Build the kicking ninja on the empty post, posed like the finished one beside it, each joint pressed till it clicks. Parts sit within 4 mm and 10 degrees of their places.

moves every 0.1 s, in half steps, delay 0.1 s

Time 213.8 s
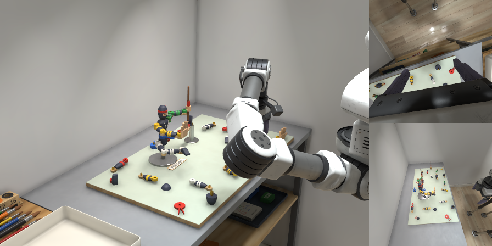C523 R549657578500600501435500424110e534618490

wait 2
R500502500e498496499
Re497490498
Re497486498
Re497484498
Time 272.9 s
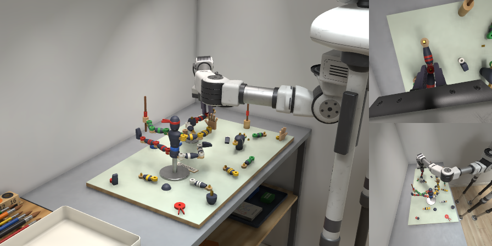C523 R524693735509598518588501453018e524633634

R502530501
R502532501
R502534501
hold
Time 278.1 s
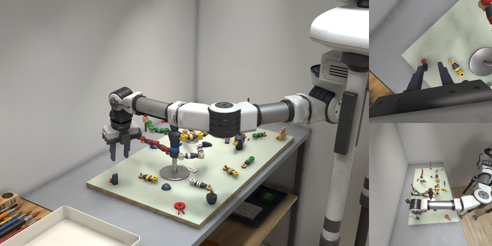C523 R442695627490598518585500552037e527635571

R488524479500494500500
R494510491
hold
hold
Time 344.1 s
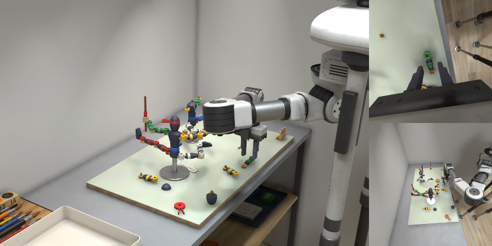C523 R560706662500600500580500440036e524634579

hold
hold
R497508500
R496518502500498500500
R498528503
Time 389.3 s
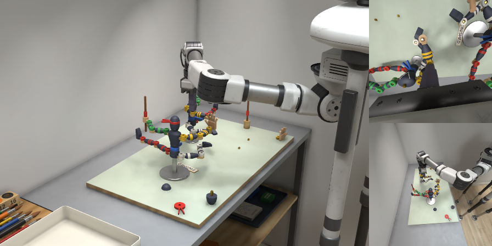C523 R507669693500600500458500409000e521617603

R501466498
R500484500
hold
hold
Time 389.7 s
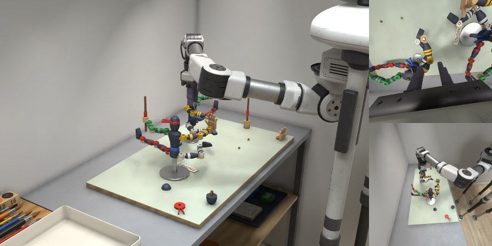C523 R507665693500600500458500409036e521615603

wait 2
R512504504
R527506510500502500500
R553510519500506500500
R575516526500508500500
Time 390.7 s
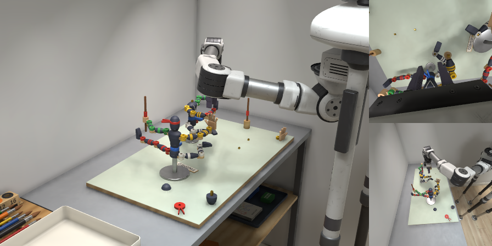C523 R531671701499600500451500413036e521617612

R608540533501510498500
R608540533501510498500
R608542533498512499500
R608542533500512500500
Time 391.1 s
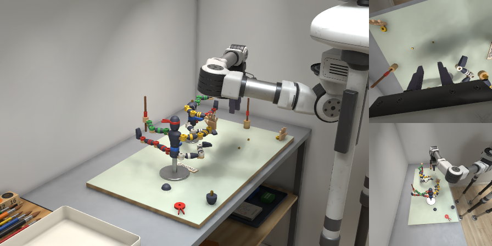C523 R555680708500600500444500417036e522621625

R608542533500510500500
R606540531500510500500
R605540533501510498500
R602538531501510498500
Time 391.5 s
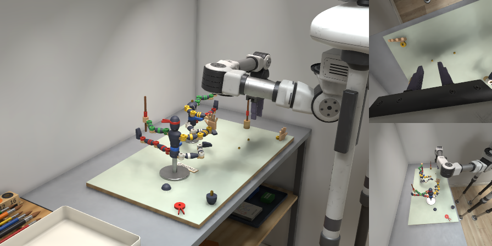C523 R578689715499600500438499422036e527624643

R589532528500508500500
R571526522500508500500
R548518516
R528512509501502498500
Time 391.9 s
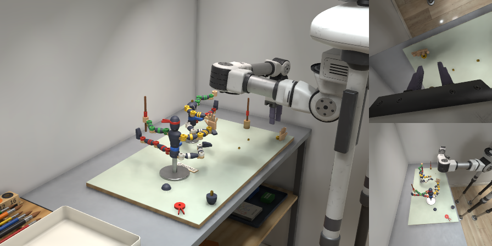C523 R596696720500600500433499426036e534627656

R512506504
hold
hold
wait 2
R500510500500506500500
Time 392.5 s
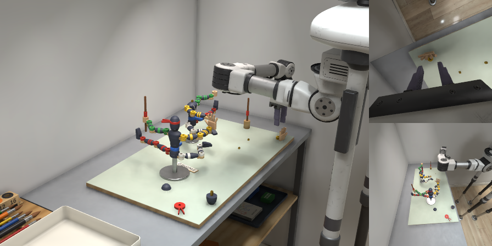C523 R598697721500600500433500426036e535628657

R499524502500508500500
R500544503500506500500
R502556501
R501558498
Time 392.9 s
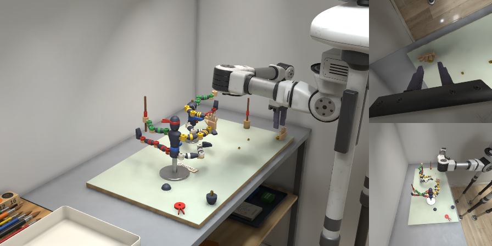C523 R598704721500600500430500429036e535632657

R498550499e503530502
R500534500e503524502
R500520500e503516502
R500510500
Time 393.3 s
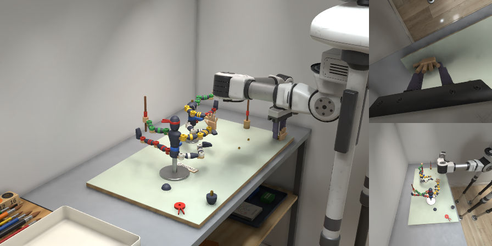C523 R598713721500600500430500429036e536637658

hold
hold
R500500500500500500464
hold
hold
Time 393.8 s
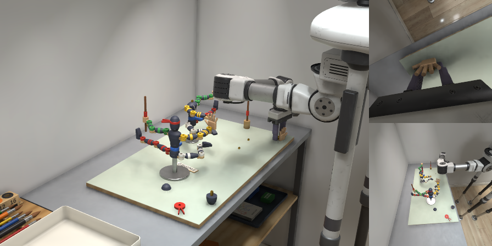C523 R598714721500600500430500429036e536637658

hold
hold
hold
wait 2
R500486500
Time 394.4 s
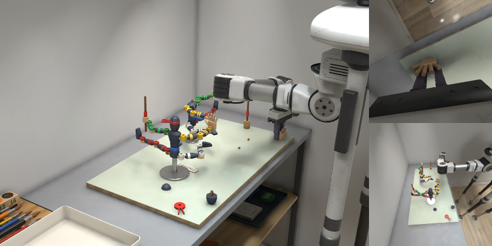C523 R598714721500600500430500429018e536637658

R496474499
R482464494
R465458487500498500500
R439452478500494500500
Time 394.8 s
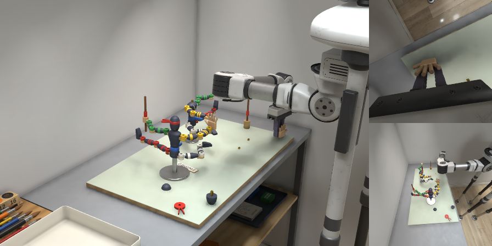C523 R596708720500600500430500429018e533633654

R418448469500492500500
R406448465498492499500
R403446463498492499500
R400448463499492502500
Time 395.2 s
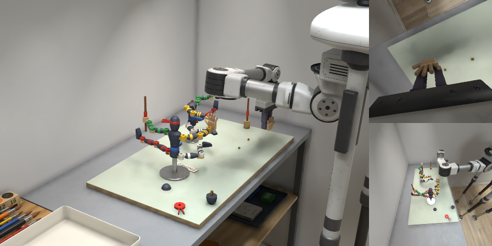C523 R578697714501600500434501425018e525626637

R399448462499492502500
R399448462500492500500
R399448462500492500500
R399448462500492500500e492482427
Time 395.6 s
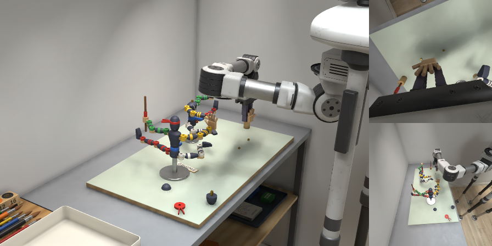C523 R556685706500600500439501421018e521620620

R400450461500492500500e496486432
R400452461500492500500
R405454460499494502500
R418462467499494502500
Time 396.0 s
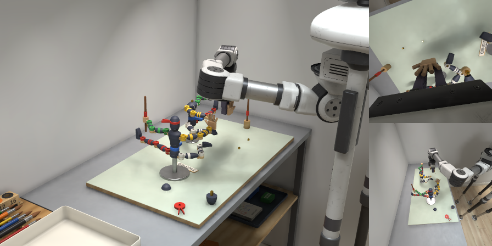C523 R534674697501600501443501418018e521617606

R434472471
R454480481500496500500
R471488489
R486496495
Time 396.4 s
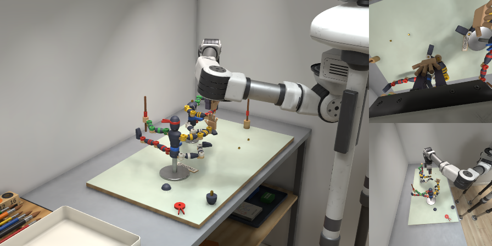C523 R522669692500600500446501416018e521615601

hold
hold
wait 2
R502506491
R506510482498498499500
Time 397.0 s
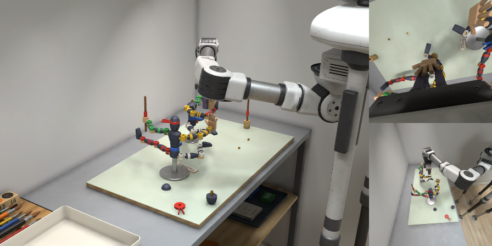C523 R521669691500600500446500416018e521615600

R507514478
R504514478498498499500
R502512487
R502510494498500499500
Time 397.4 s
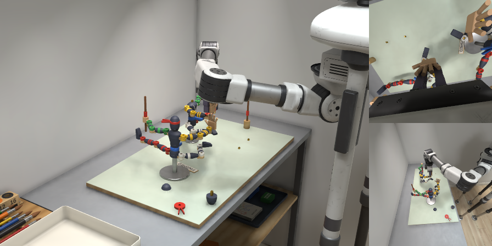C523 R522671687501600499447500415018e521616596

R500512497
R498514499
R500514500
R500514500
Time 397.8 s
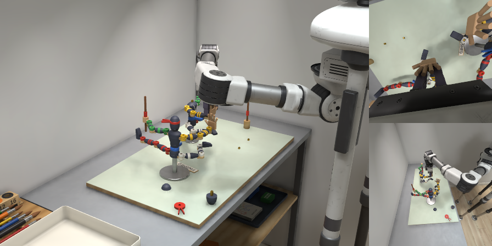C523 R522674686501600499447500415018e521618596

hold
hold
hold
R500510500
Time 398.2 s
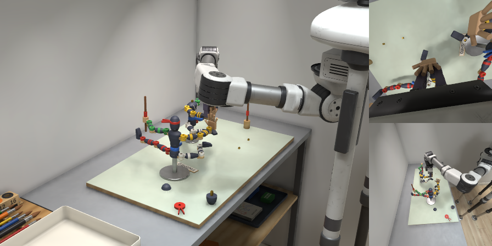C523 R522675686501600499447499415018e521618596

R500518500
R500526500
R499530502
R499534502
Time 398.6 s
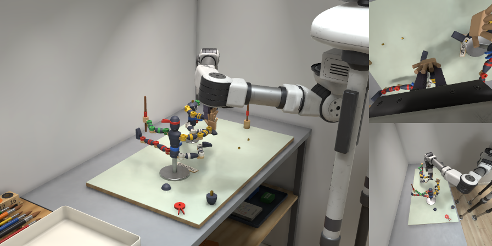C523 R522678686501600499447500415018e521619596

R498536503
R498534503
R498532503
R498532503
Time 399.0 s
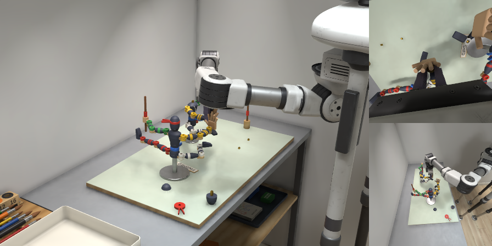C523 R522679686501600499447500415018e521620596

hold
hold
R496516505
R496504505
R498496503
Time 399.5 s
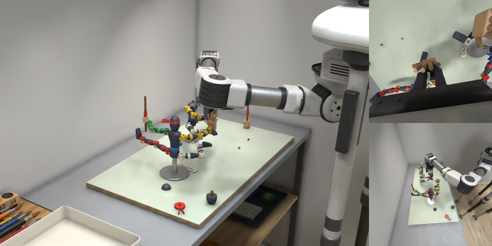C523 R522678686502600499447500415018e521620596

R498490503
R498490503
R499492502
hold
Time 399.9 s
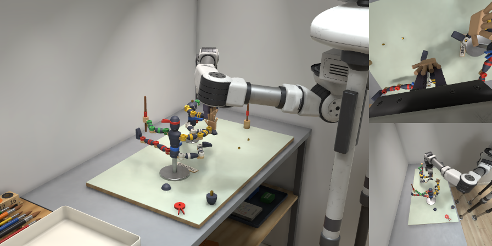C523 R522676686502600498447500415018e521618597

R500496500
hold
hold
R500496500
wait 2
R501496498
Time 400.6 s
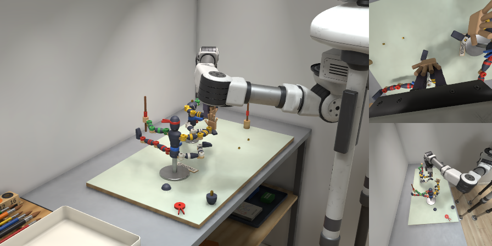C523 R522675686502600499447500415018e521618596

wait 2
R501496498500500500510
R501496498500500500507
hold
R500498500
hold
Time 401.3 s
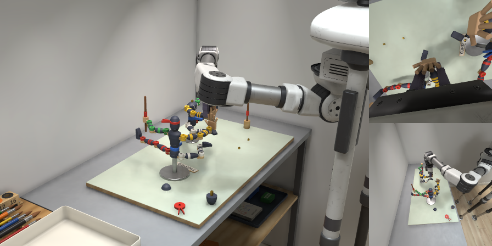C523 R522675686502600499447500415026e521618596

hold
hold
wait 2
R500486500
R500468500
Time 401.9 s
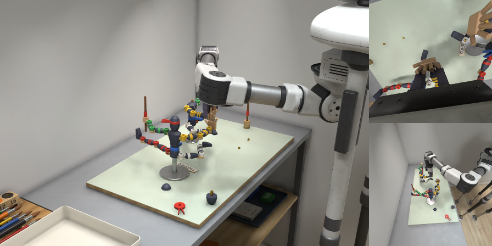C523 R522675686502600498447500415025e521617596

R500448500
R498434499
R496438495502496501500
R494452488502490501528
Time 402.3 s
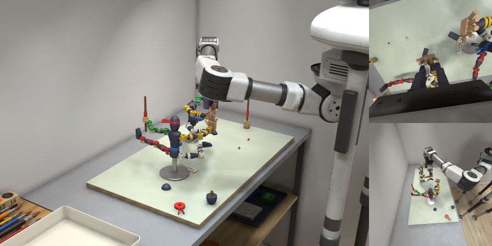C523 R522663686501600499447500415025e522611596

R487466463500476503500
R482478437502462504500
R480488413502448507500
R482496397501440508500
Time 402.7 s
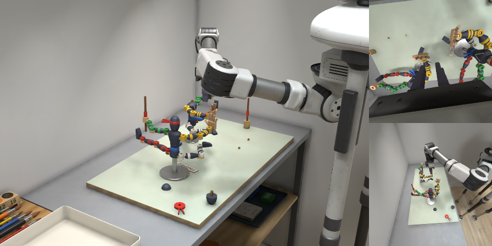C523 R519656676499600501466500406028e526607583

R488508392501438508500
R494516391500440507500
R499524390500440507500
R503532392498440506500
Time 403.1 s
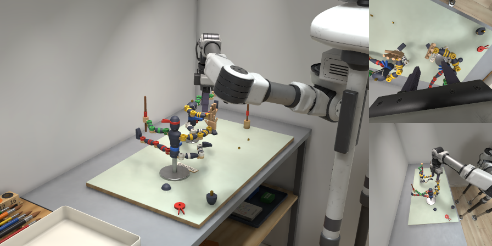C523 R516658653493600499511500401053e536606561

R506542395495440506500
R509550397495440506500
R511558401496440505500
R511564404496440505500
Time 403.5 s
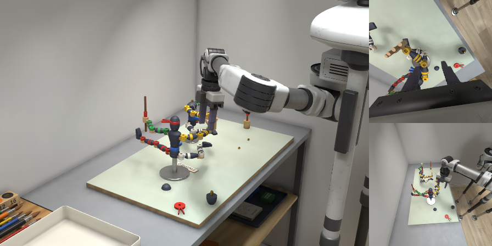C523 R518668631489599493554500416053e549607545

R511568411495442504500
R511574414495442504500
R510578416495442504500
R511576418493444502500
